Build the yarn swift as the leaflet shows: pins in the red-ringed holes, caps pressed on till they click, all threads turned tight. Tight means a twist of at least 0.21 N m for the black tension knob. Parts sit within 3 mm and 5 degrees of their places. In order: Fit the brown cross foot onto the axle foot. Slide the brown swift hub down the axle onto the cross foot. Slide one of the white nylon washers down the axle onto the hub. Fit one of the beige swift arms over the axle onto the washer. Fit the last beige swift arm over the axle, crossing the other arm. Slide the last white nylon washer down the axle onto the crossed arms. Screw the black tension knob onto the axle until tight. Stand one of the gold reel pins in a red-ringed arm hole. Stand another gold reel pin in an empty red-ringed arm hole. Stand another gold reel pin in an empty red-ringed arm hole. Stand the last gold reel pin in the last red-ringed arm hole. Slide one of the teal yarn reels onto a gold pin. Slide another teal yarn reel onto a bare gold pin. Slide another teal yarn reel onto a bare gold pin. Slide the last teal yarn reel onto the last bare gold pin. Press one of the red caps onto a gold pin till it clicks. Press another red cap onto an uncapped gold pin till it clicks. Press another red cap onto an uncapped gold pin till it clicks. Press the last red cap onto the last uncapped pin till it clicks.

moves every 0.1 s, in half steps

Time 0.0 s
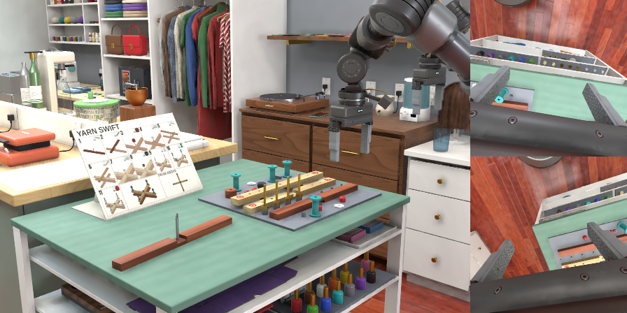C514 R644572671500600500425500434110e707475668 L570586587500600500425500434110e580495529

hold
R500496500 L500496500
R500486500e500486500 L500486500e500486500
R500472500e500472500 L500472500e500472500
R501460499e500460500 L501460499e500460500
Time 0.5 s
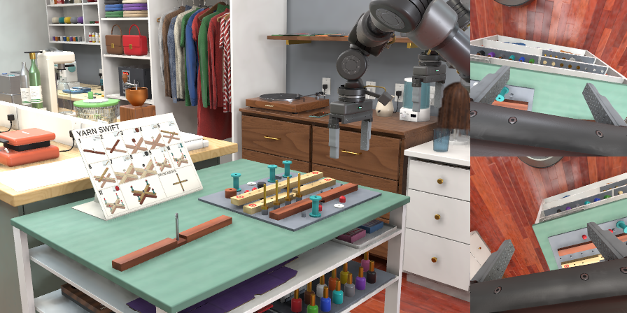C514 R644569671500600500425500434110e707472668 L570583588500600500425500434110e580492529

R501450499e503454497 L503448500e504454499
R501446499e504452499 L503446500e504452499
R501448501e503454500 L500450500e503452500
R501454501e500454500 L500454500e500454500
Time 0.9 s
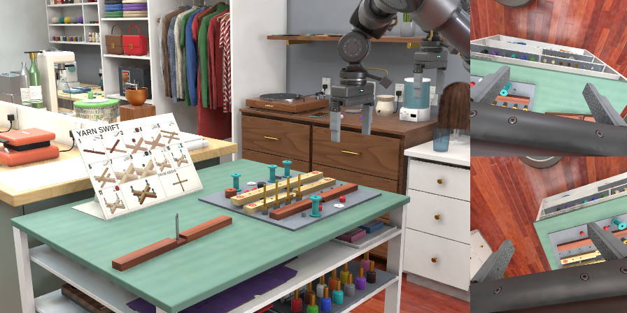C514 R644560670500600500425500434110e708463667 L570574587500600500425500434110e581483529

R499458501e499456499 L499456501e500456500
R500458500e500456500 L500456500e500458500
R500456500e500456500 L500456500e500456500
R501456499e500456500 L500456500e500456500
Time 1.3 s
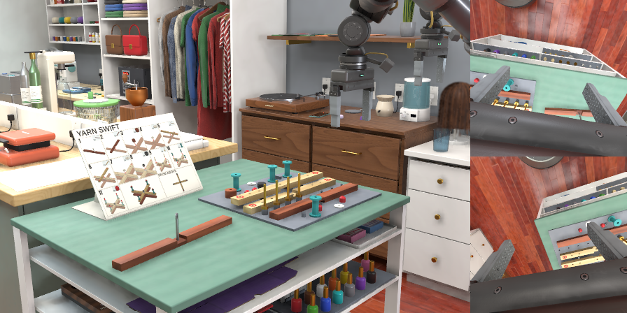C514 R644550671500600500425500434110e708454667 L570564587500600500425500434110e581474529

R500458500e499456501 L501458501e499456501
R500456500e500456500 L501456501e500456500
R500458500e500456500 L500458500e500458500
R500456500e500456500 L500456500e500458500
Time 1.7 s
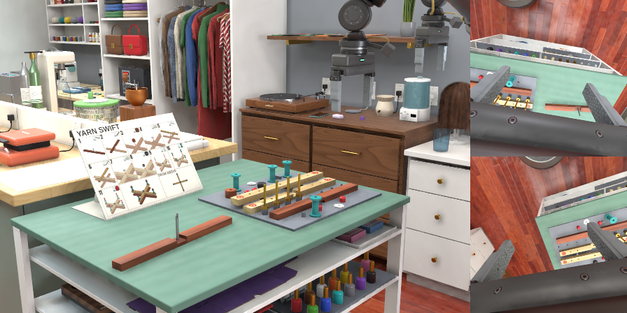C514 R644541670500600500425500434110e708445667 L570555588500600500425500434110e581465529

R500460500e497458503 L501460499e497458500
R500472500e494462506 L501472499e494464503
R503486500 L500486500
hold
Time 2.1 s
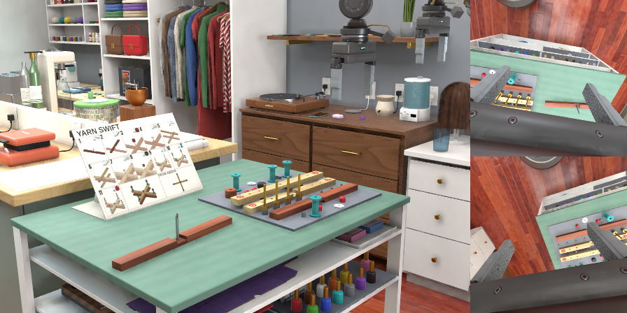C514 R644535670500600500425500434110e707438668 L570549587500600500425500434110e580458529

hold
hold
R500498500
hold
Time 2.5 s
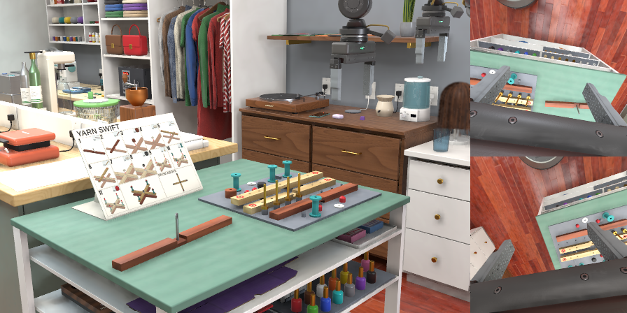C514 R644535670500600500425500434110e707438668 L570549587500600500425500434110e580458529

B500500501
B500500506
B500500515
B500500524
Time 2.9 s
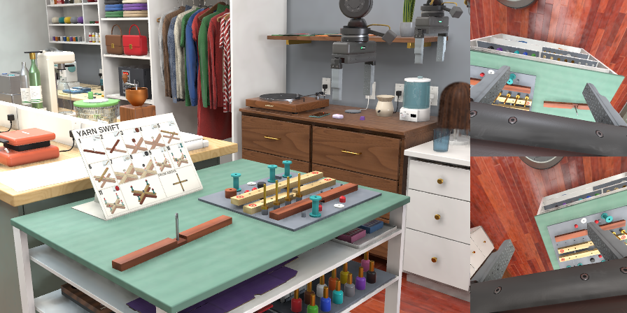C514 R642535670500600500426500433110e705438668 L570549585500600500426500433110e581458526

R499498496 L500500494 B500500532
B500500541
B500500548
R500500497 B500500555
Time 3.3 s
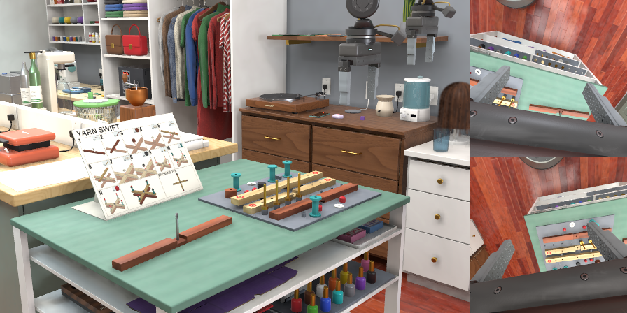C514 R632535660500600500434500424110e695438666 L570549567500600500435500424110e588458511

B500500561
L501500499 B500500567
B500500571
R500498497 B500500574
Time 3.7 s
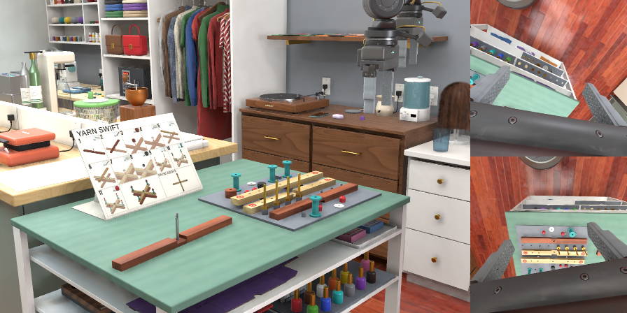C514 R617536642500600500451500413110e678438661 L575549539500600500451500413110e605458487

B500500577
B500500581
L501498499 B500500581
B500500581
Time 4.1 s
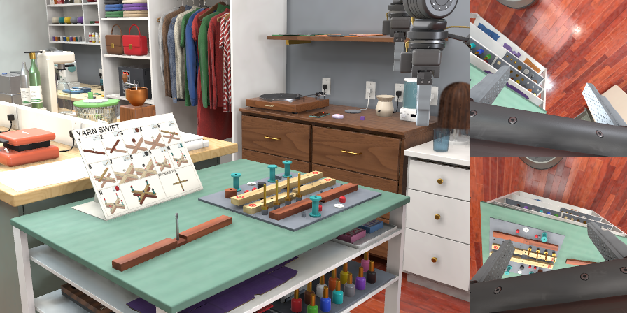C514 R605535617500600500473500404110e659438650 L589549507500600500473500404110e630458464

B500500580
B500500578
B500500576
B500500572
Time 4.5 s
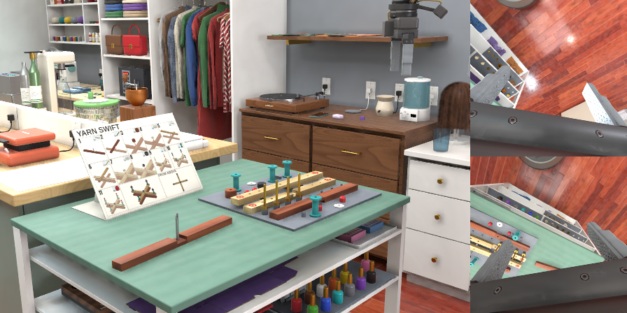C514 R599535593500600500494500400110e644438635 L607549482500600500494500400110e660458447

B500500567
B500500562
L500498503 B500500556
R500500503 B500500551
